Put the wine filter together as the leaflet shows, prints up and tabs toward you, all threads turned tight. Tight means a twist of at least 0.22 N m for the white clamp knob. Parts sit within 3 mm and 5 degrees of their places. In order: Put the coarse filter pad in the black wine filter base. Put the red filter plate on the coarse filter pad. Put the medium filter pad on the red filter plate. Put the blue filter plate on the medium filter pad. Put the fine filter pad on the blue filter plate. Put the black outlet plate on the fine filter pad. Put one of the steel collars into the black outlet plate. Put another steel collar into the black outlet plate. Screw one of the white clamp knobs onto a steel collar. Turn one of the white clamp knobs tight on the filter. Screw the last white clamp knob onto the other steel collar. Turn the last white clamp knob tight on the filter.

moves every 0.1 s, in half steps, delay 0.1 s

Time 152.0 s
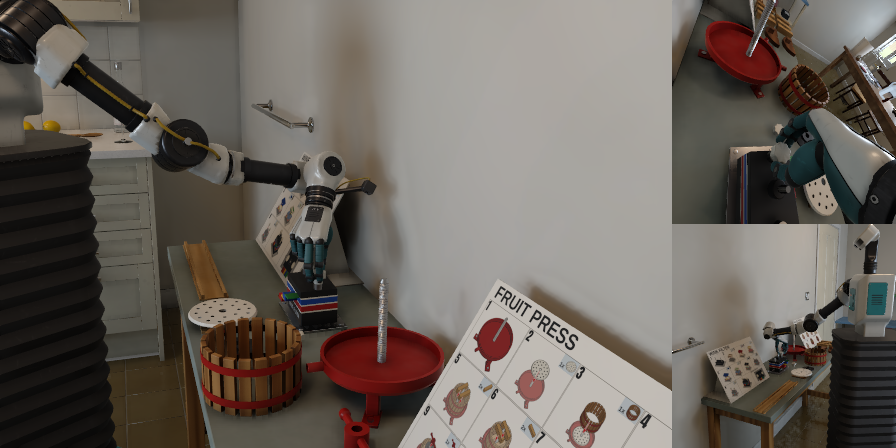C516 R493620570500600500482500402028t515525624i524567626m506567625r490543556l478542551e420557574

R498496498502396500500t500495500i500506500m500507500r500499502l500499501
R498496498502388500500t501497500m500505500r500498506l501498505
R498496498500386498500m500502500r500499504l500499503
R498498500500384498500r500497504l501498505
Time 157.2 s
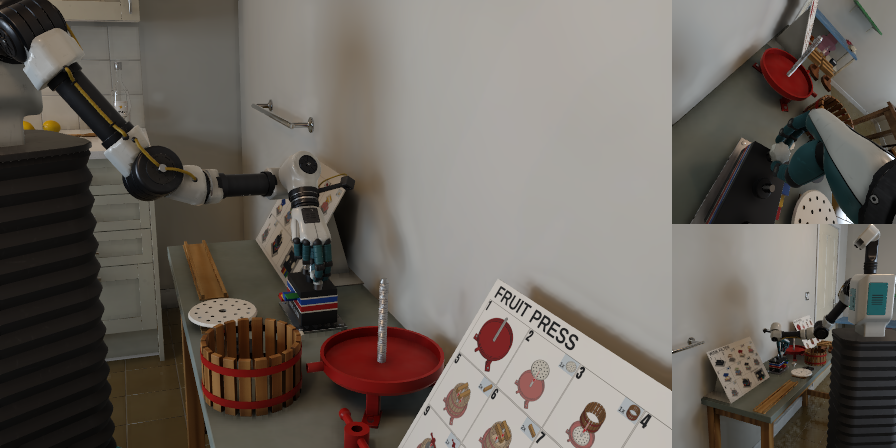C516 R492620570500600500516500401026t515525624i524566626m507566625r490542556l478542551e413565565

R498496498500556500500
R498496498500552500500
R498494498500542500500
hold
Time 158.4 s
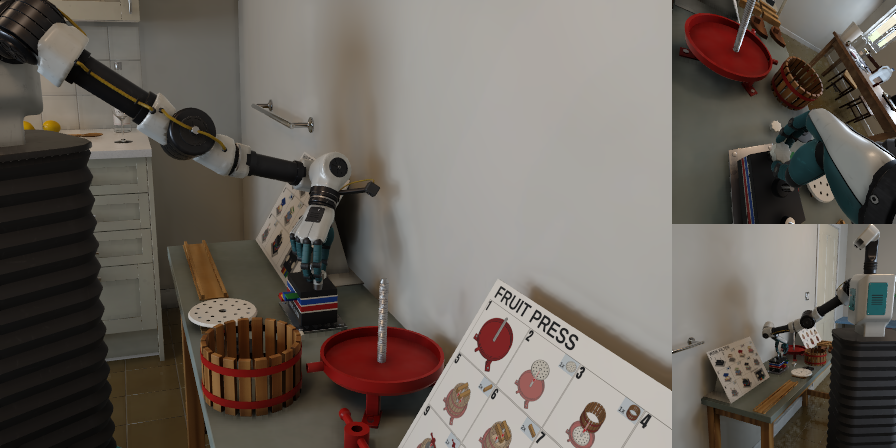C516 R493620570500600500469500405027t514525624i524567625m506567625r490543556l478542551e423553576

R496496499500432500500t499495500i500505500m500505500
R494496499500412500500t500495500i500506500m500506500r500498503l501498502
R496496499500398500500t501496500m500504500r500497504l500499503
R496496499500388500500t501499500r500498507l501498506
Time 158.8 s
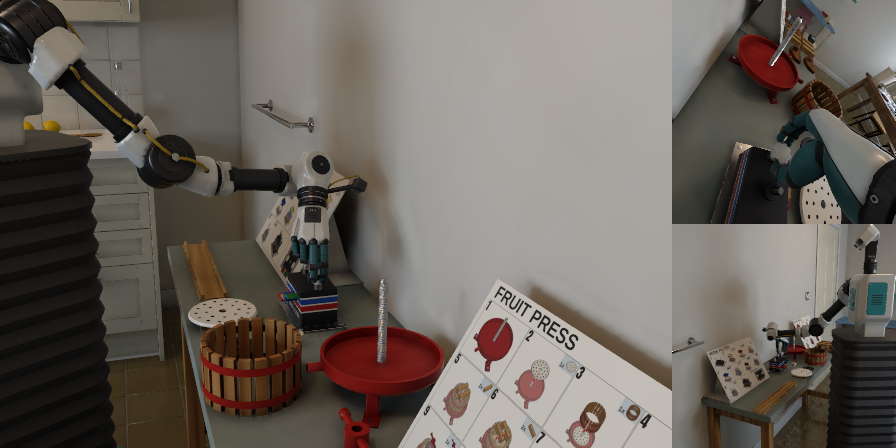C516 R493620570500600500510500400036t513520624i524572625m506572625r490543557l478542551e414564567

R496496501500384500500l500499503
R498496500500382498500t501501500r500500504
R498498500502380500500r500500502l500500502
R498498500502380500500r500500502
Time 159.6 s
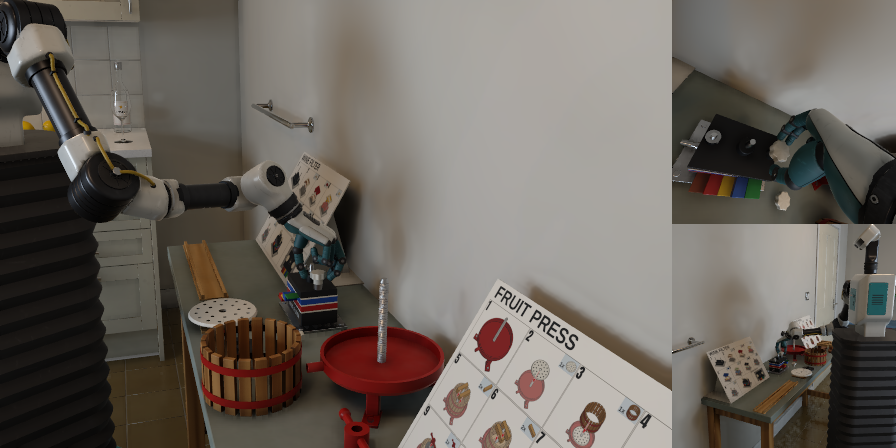C516 R492620570500600499599500514039t515520624i524574625m506574625r490540566l478540558e401563521

R502496502502422502500l501499501
R502496500502430502500
R500496498502436502500
R502496500502436502500
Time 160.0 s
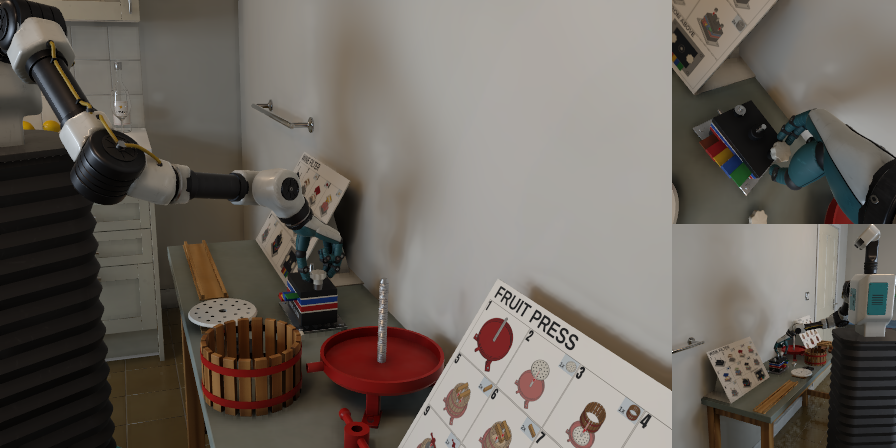C516 R492620570500600499575500566039t515520624i524574625m506574625r490540566l479539560e408552512

R502496500500434502500
R500494502500432500500
R498494502500432500500
R500496500500426500500
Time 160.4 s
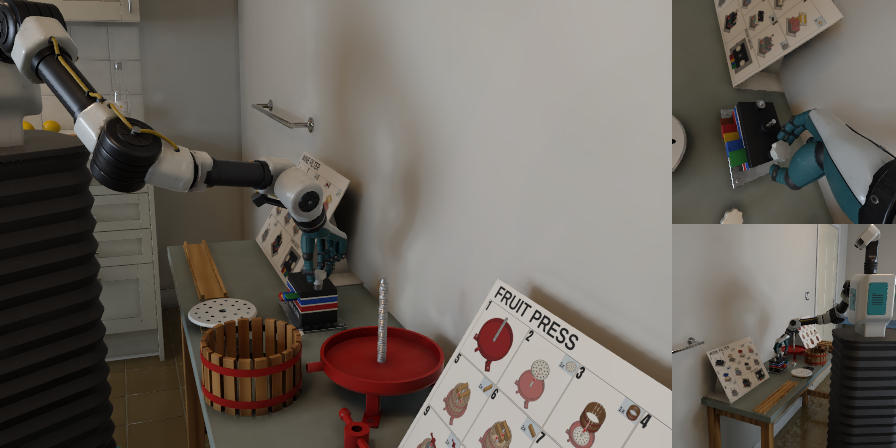C516 R492620569500600499539501592039t515520624i524574625m506574625r490540566l479539560e415548516

R500496500500418500500
R496496503500426500500
R495494505500456502500
hold
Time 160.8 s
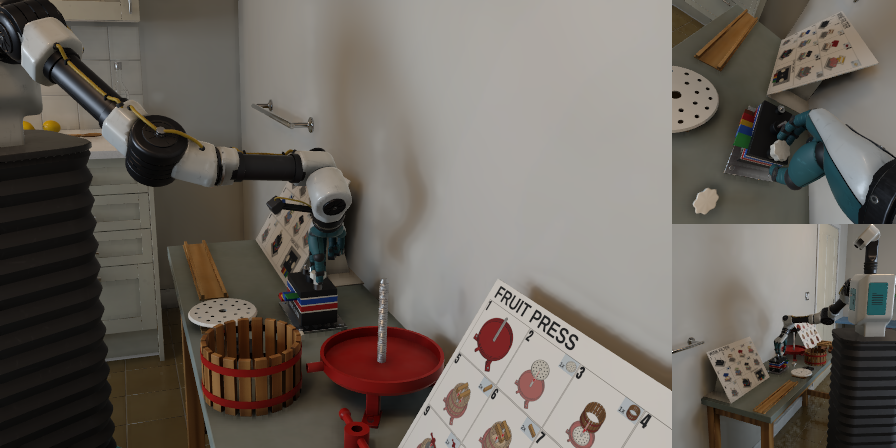C516 R493620570501600500484500599039t515520624i524574625m506574625r490540566l479539560e424549534

R496496499
hold
Rt500503500i500496500m500497500
R496496501500502500500t500511500i500488500m500488500
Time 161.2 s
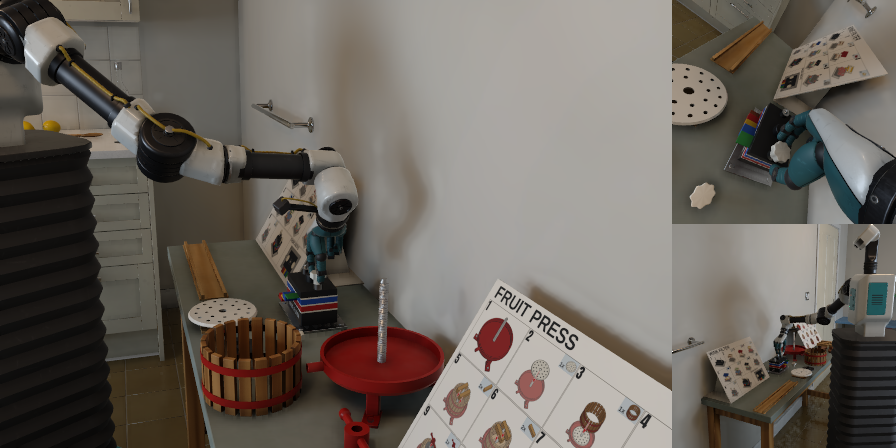C516 R493620570500600500481500598039t515520624i524574625m506574625r490540566l479539560e425549535

R496496501500504500500t500511500i500488500
R498496500500508498500t500510500i500492500m500489500
R498496498500514498500t501504499i499498499m500499499l500500499
R497496496500526500500t501512497i498495498m500496497r500500497l500500498
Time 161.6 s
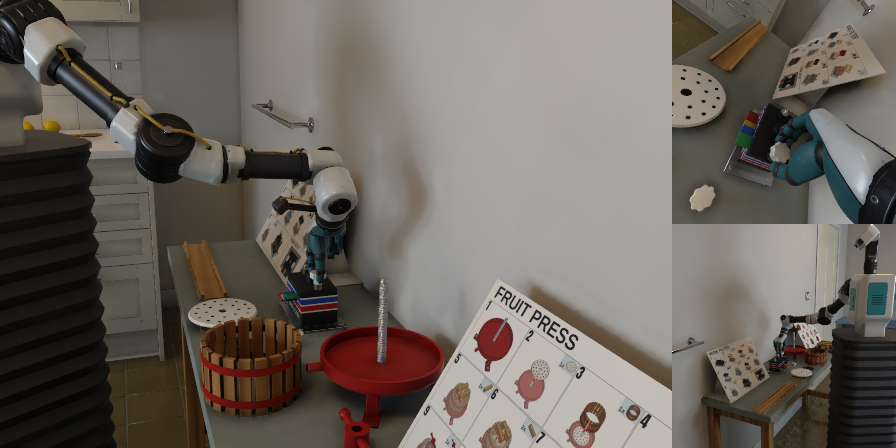C516 R493620570500600500485500599027t515524625i525566626m506566627r490540566l479539560e424549533

R497498496500540500500t502519494i498491496m500493495l500500497
R498498498500554500500t502518495r500500497l501500497
R498496498500566498500t502518495i498487497m500488496r500500497
R498496498500572498500r500500497l501501497
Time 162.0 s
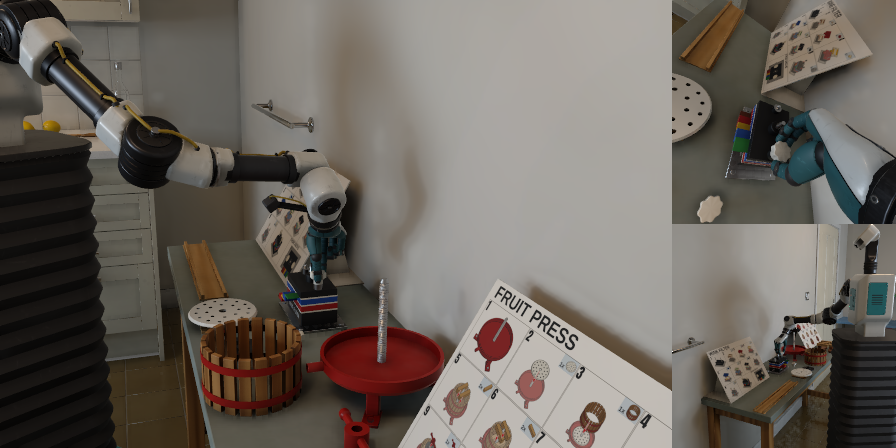C516 R492620570500600500509500600026t515527624i525567625m506568625r490540563l479539557e419549524

R498496498500572500500r500500497
R498496500500570500500r500500497l500500498
R498496500500568500500r500501497l500500498
R498496500500570498500
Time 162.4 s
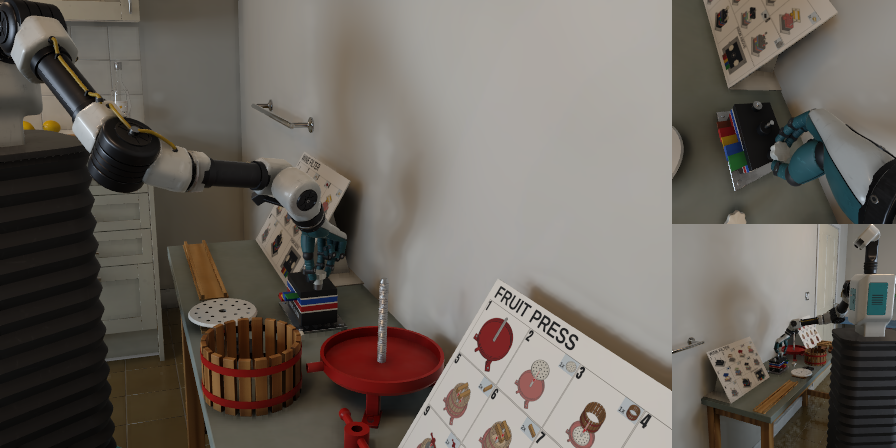C516 R492620570499600500555500584026t515527624i525567626m507567626r490540560l479540554e412549514

R498496500500570498500
R498496500500570498500m499489496r499501498l500501499
R498496500500578500500
R498498500498594500500
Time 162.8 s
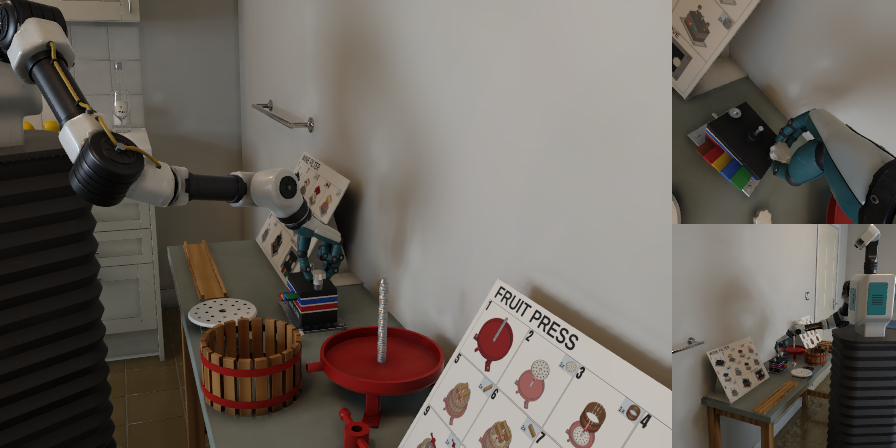C516 R492620570500600501590500543026t515526624i525567626m506567626r490541557l479540552e404558515

R498498500498606500500m500490496r500501499l500501499
R498496500498610498500
R500496498498612498500
R500496498498610500500
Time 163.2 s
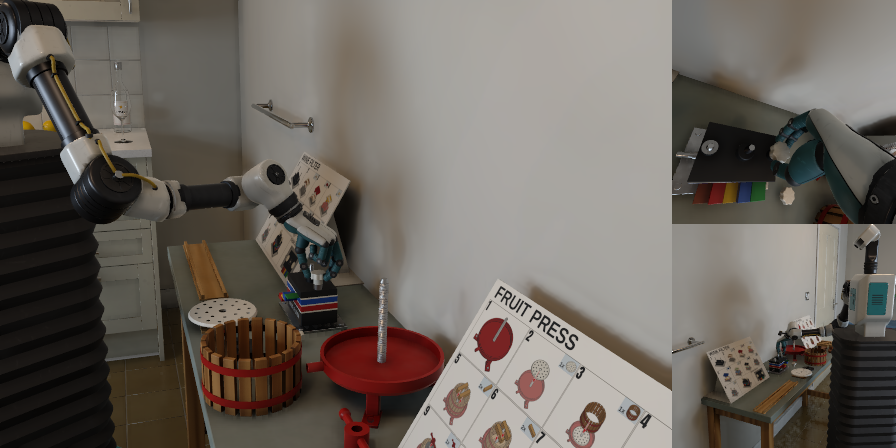C516 R492620570500600501598500482026t515526624i525567626m506567625r490542556l478541551e400568529

R498496498498608500500
R498496500498610500500
R498496500498610500500
R498496498498612500500
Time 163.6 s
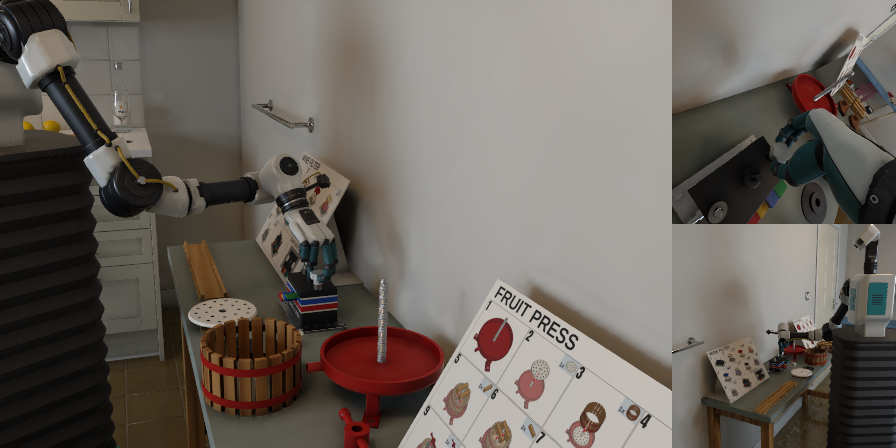C516 R492620570500600501558501419026t515525624i524566626m506566625r490542556l478541551e405570552

R498496498498600500500t503520494i498490497m500492497r500501500
R496496499498576500500
R496496499500558500500
R498496498500550500500
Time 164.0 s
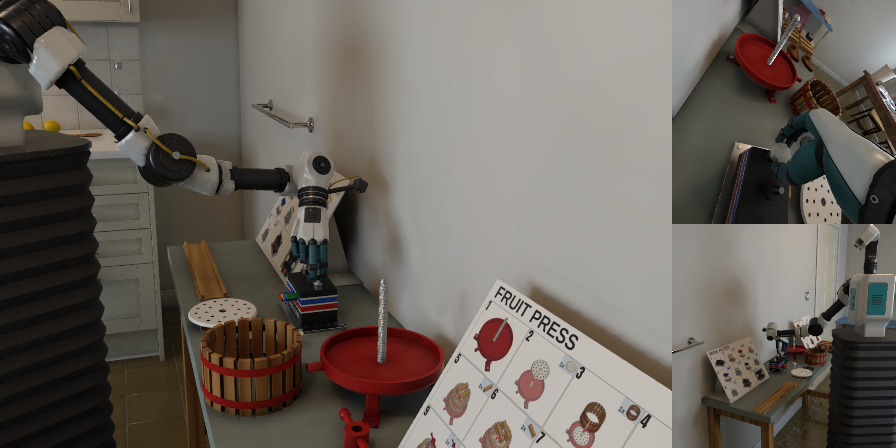C516 R493620570500600500489500401026t514525624i524565626m506566625r490543556l478541551e419558573

R498496498500548500500
R496496499500530500500
R496496499500512500500t506520495m499491497
hold
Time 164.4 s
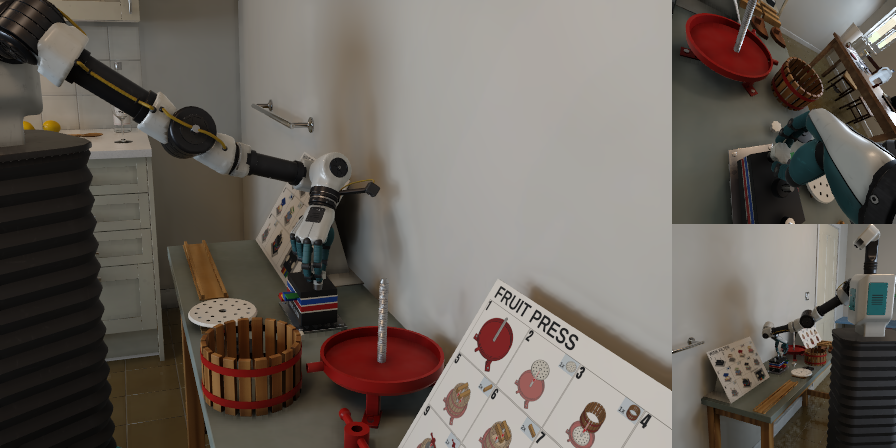C516 R493620570500600500464500407026t513525624i524565626m506567625r490543556l478541551e426548579

hold
hold
R498496498500486498500t502511498i499495499m500496499
R498496498500470498500t499500500i501500500m501500500
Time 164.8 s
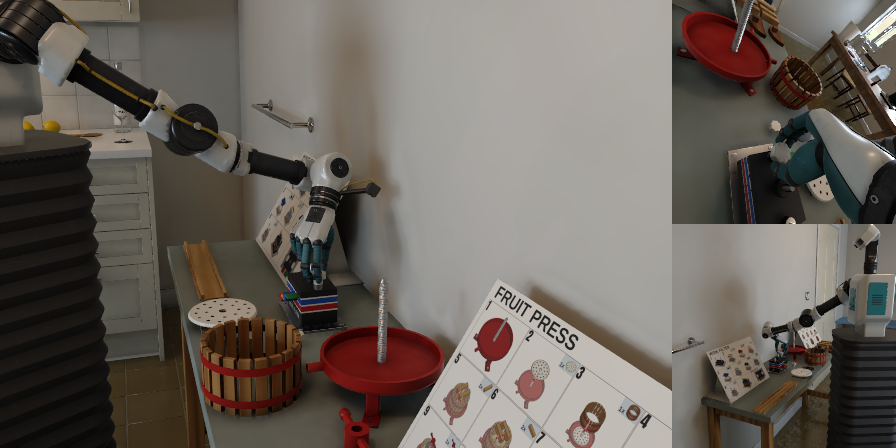C516 R493620570500600500463500407026t515525624i524565626m505566625r490543556l478541551e426548580

R498498498500450500500t500498500i500502500m500502500
R498498498500432500500t500496500i500504500m500504500
R496500499500412500500t500494500i500509500m500507500r500499502l500499501
R494498499500398500500i500507500r500500504l501497503
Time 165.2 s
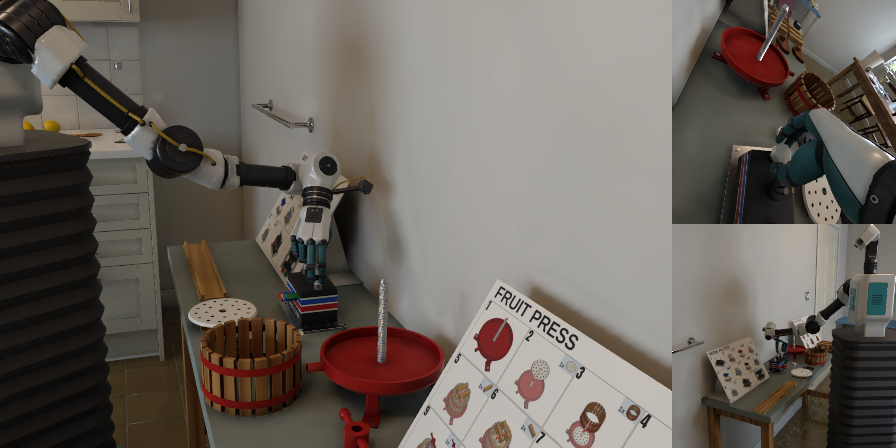C516 R493620570500600500494500400031t514522625i524568626m506569626r490543556l478541551e418560571

R496498499500390500500t501498500r500499504l500498505
R496498501500388500500t501501500i499500500m501501500r500497504l500499503
R498498500502386500500r500497504l500500502
R498498500502386500500r500498504l500501503
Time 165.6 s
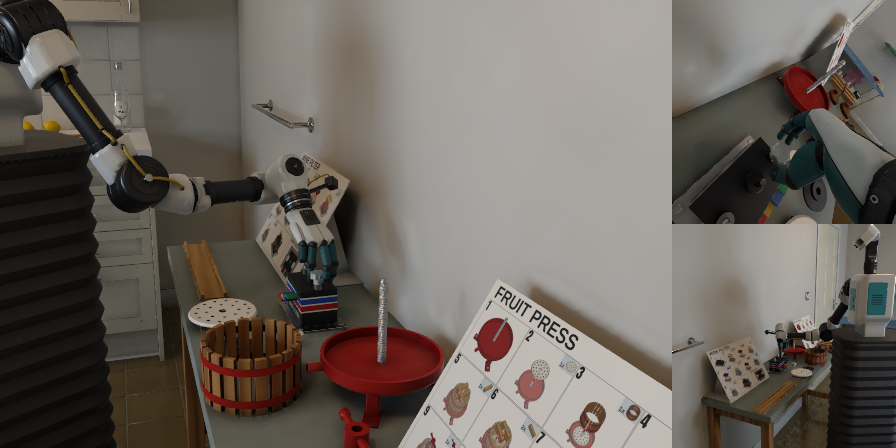C516 R493621569500600499563500422041t515519625i524574626m506574626r490541561l478539555e405571551

R498496500502388500500r500500502
R498498500502390500500r500500502l500501503
R498496500502392500500
R498496500502398500500r500500502l501500501
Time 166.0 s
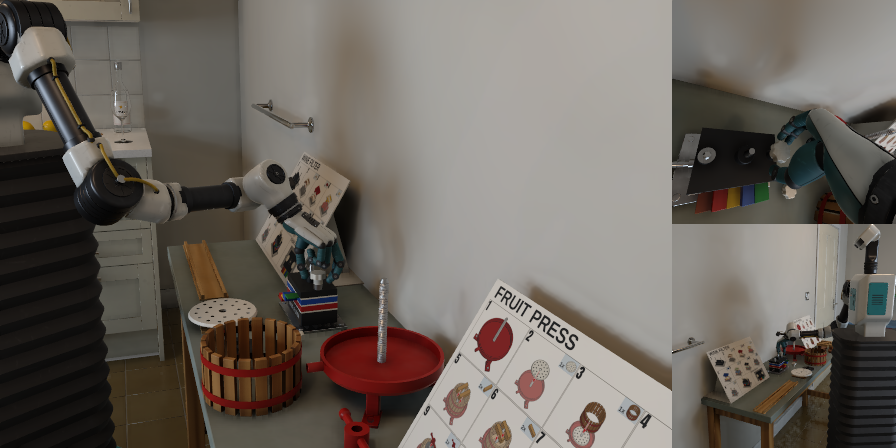C516 R492621570500600499599500489040t515520625i524574626m507574626r490540564l478540558e400567527

R500494502502408500500r500501501l501499501
R502496502502422500500
R502496500502430502500
R502498498502434502500
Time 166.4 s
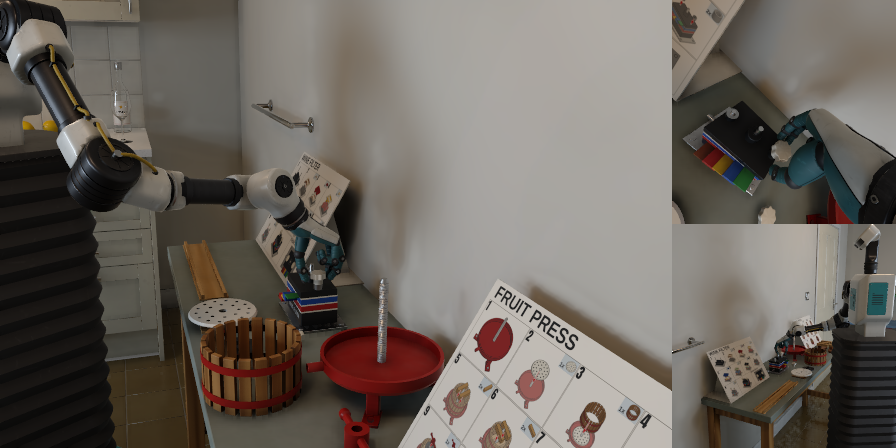C516 R492621570501600499585500552040t515520625i524574626m507574626r490540566l479539560e405556514

R502496500502434502500
R502496500500434500500
R500494500500434500500
R500494500500428500500
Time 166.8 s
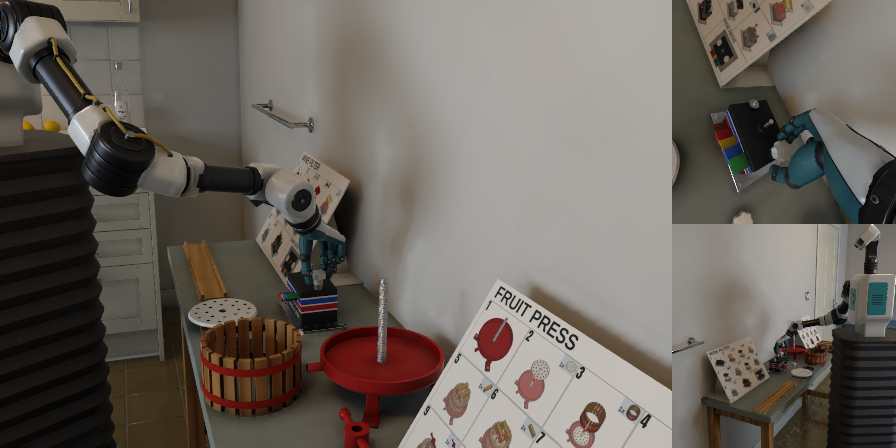C516 R492621569500600499548500588040t515520625i524574626m507574626r490540566l479539560e414549516

R498494502500424502500
R499496504500428502500
R497496505502452500500
hold
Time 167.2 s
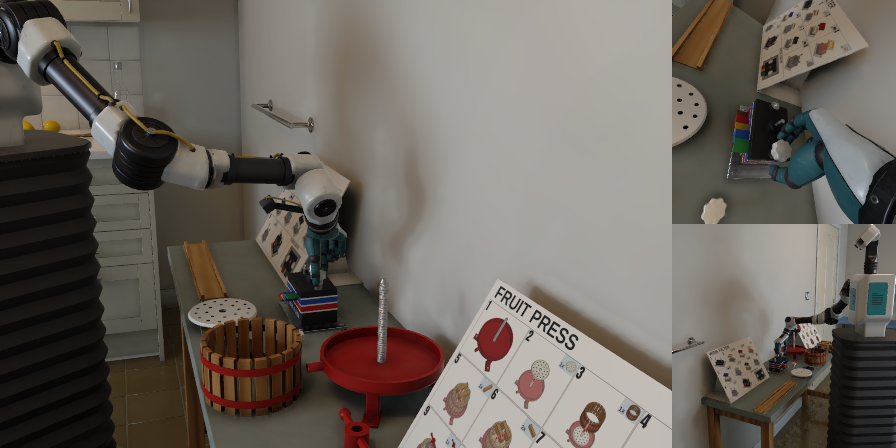C516 R493621569500600500506500600040t515520625i524574626m507574626r490540566l479539560e420550526

hold
hold
R496496499498502500500t500508500i500491500m500492500
R498496500498506500500t500513500i500486500m500487500
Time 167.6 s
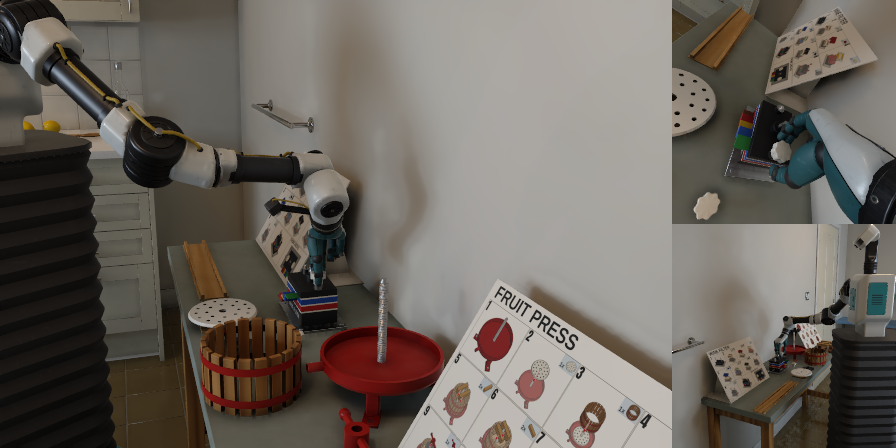C516 R492621570500600500497500600039t515520625i524574626m507574626r490540566l479539560e421550529

R498496500500510500500t500512500m500487500
R498496498500514500500t500505498i499495498m499497498
R497498496500528500500t502521493i498490496m499492495r500500498l500500498
R499498496498544500500t504534486i497484493m499486492r500500497
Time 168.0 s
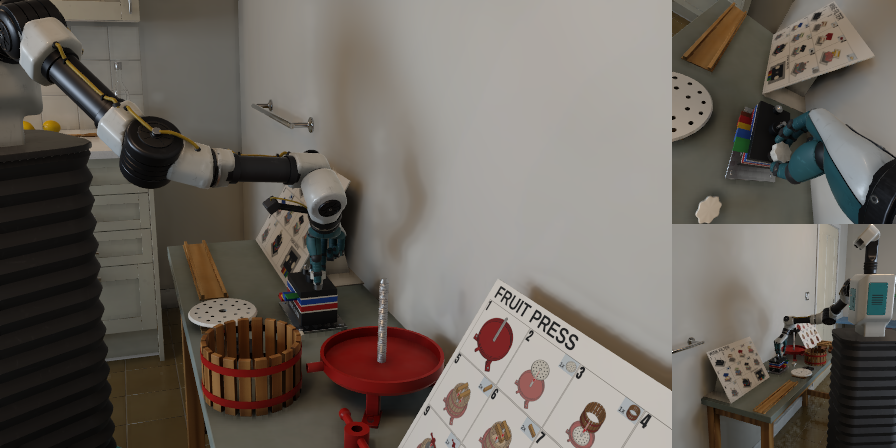C516 R492621570500600500503500600028t514524626i525566627m507568627r490540566l479539560e420550527

R500496498498556498500t505536485i497481493m499483492l501500497
R500496498500564498500t505536485i497478492m499480492r500500497
R500496498500568498500r500500497l501501497
R500496500500568500500
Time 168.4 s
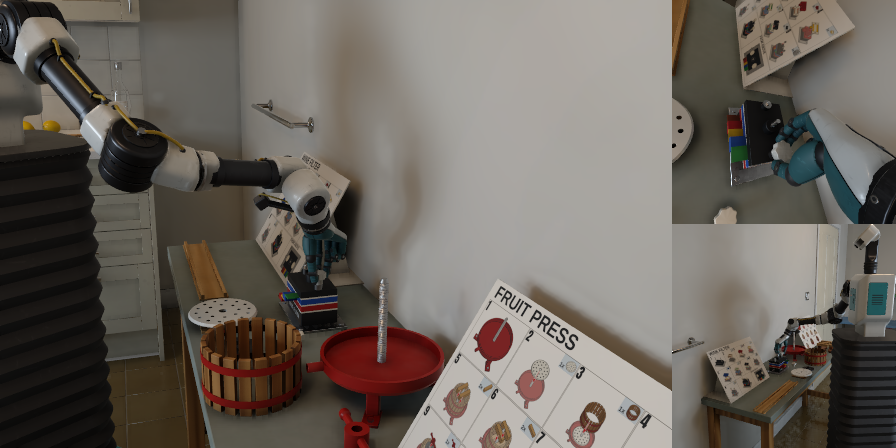C516 R492621570500600500543500590025t515528624i525567626m506568625r490540562l479539557e413549515

R500496500500568498500r500500497l500500498
R500496500500566498500r500500497l500500498
R498496500500570498500
R500496500500576500500t505536484r499501498l500501498
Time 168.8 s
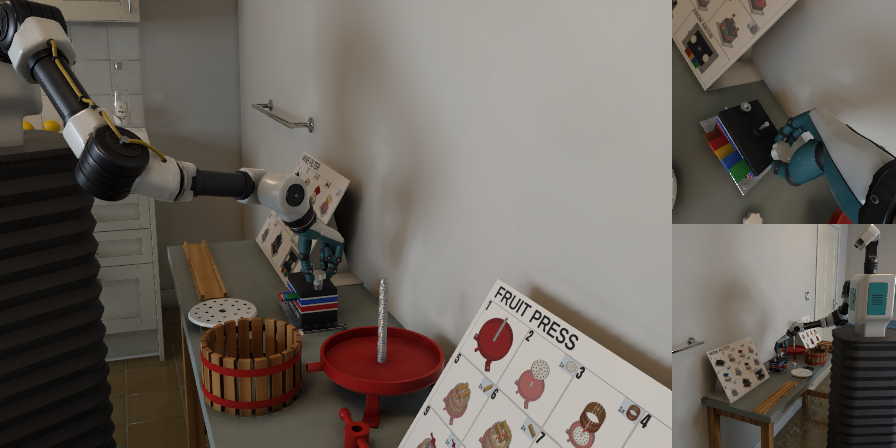C516 R492621570500600500579500561025t515527624i526566626m506567625r491540559l479540554e406555514

R500496500500580500500
R500496500500590500500
R500496498498598498500r500501499l500501499
R500496498498606498500
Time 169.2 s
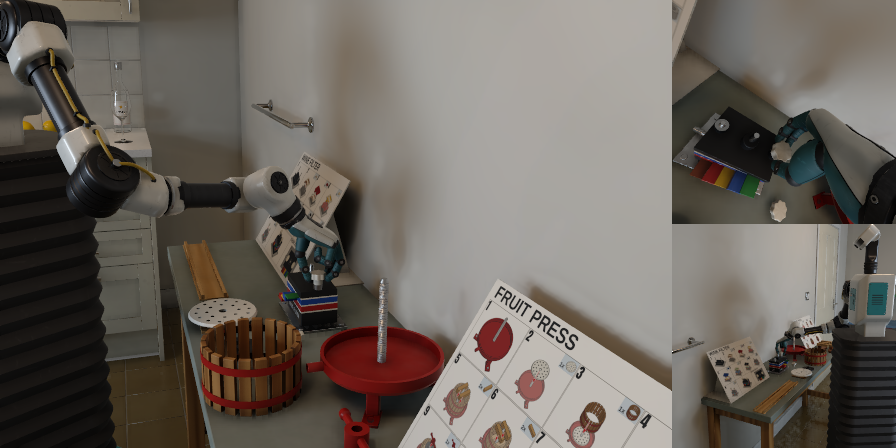C516 R492621570499600501599500516025t515527624i526566626m506567625r490541557l479541552e402562520

R500496498498606498500
R500496498498606500500t506537484m499482492r500501499l500500499
R500496498498606500500
R499496496498608500500
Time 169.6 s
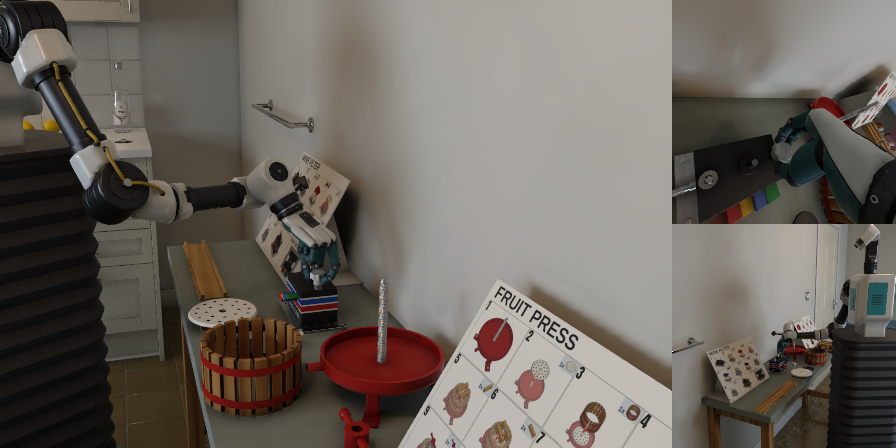C516 R492621570500600501584500446025t512527624i526565625m506567625r490542557l478542551e401571541

R497496496498606500500t511537484r500501499
R497496496498602500500t514537484i494481493
R495494497498594500500
R495494497500586500500t517537484m499481492
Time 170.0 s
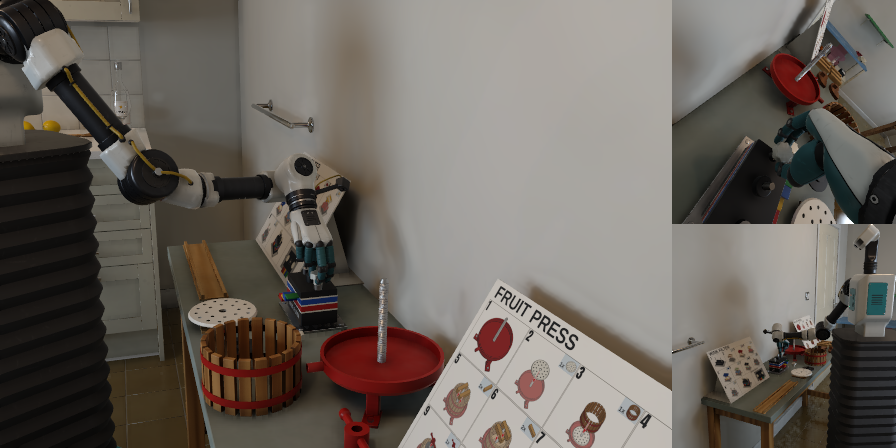C516 R493621570501600500520500402024t508527624i525564625m506567625r490543555l478541551e414564567

R493494497500574500500
R493494497500562500500
R493496497500550502500t518538483
R493494497500532502500
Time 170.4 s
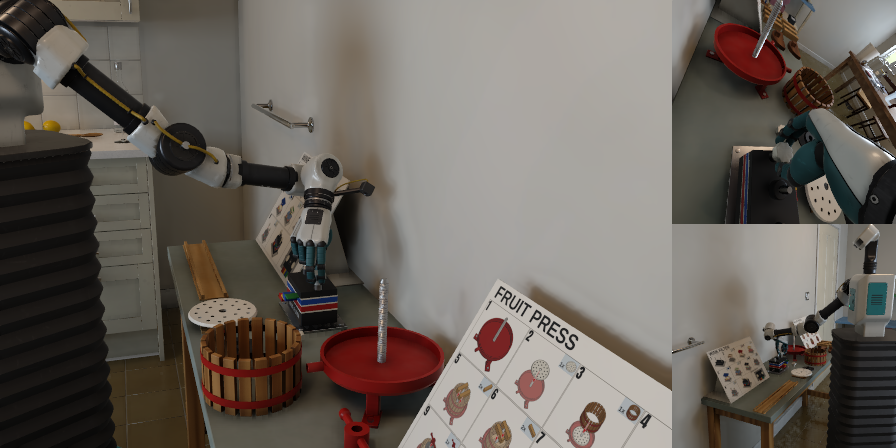C516 R493621570501600500477500403024t508527624i524564625m506567625r490543555l478541551e421555575

Rt520538483
hold
hold
Rt513523493i498489496m500489496
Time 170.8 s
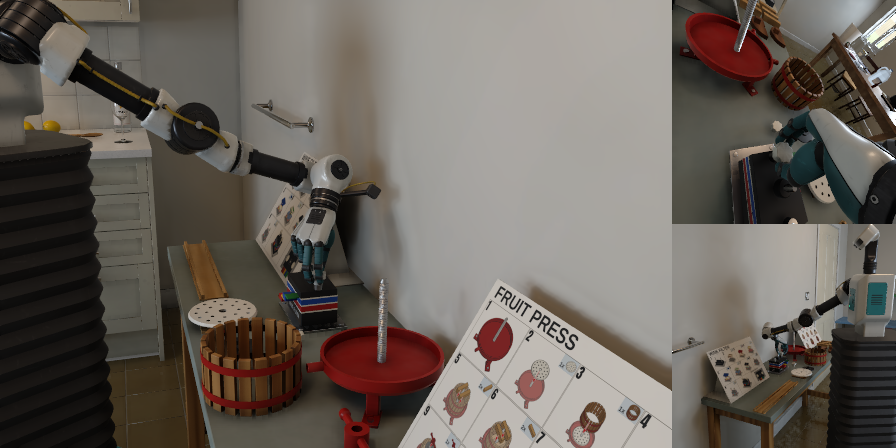C516 R493621570500600499464499407024t508527624i524564625m506567625r490543555l478541551e426547580

Rt501502500i500499500m500499500
Rt500498500i500502500m500502500
Rt500497500i499504500m500504500
Rt502492500i500509500m500509500r500499502l500499501
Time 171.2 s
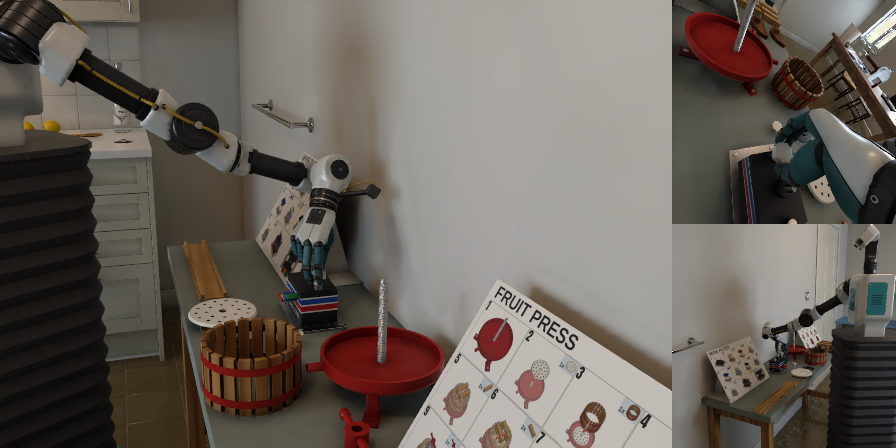C516 R493621570500600500464499407028t507524624i525566626m506569626r490543555l478541551e426547580

Rt506488500i500514500m500511500r500499504l500499504
R496496501t507490500i499510500m500507500r500498507l500499503
Rt505496500l501499505
Rt502501501i499500500
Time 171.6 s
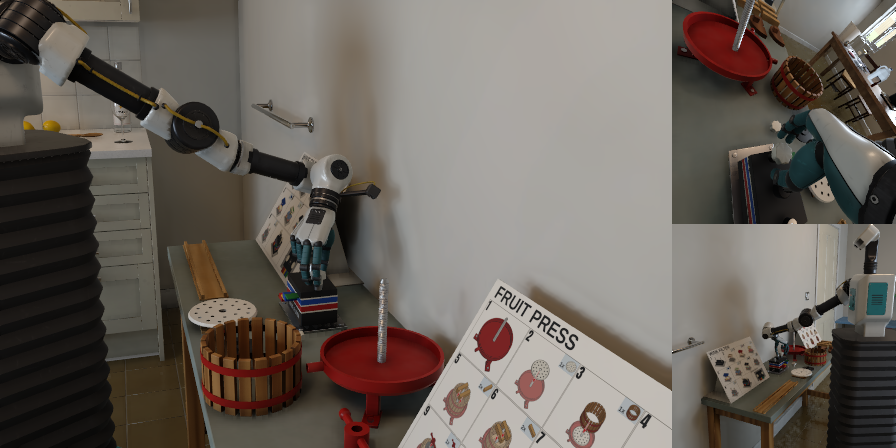C516 R493621570500600500464500407049t512514624i524578626m506579626r490541559l478540554e427546581

Rr500500502l500500503
R496490499502496498500t501502500r500500502l500500502
R496482499502484498500
R493476497500476500500r500500502l501500501
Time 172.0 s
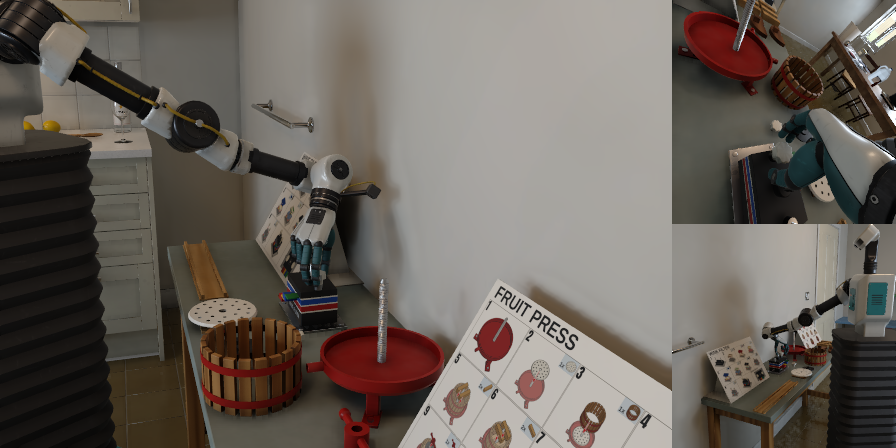C516 R493621570500600500464500407049t514515625i523578626m506579626r490541564l478540557e426547580

R493470497500466500500r500500502l501500501
R495468495500452500500
R492470491500438500500
R491472487500432500500l500499501
